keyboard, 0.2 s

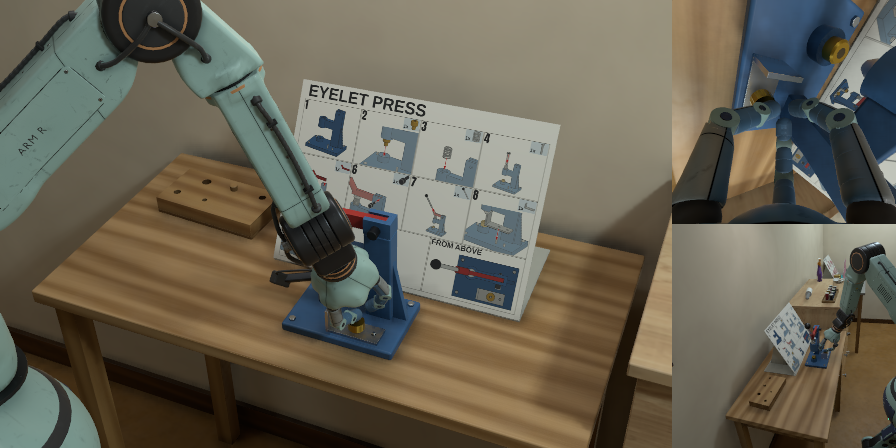R 2 911 1048, 20 88 43, 52 -47 72, 11, tips 0 -13 146, 12 7 147, -12 7 146. Base. Camera 1748, -2 59 81, 100 4 0

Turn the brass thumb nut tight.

> a2 r1 s10 z13
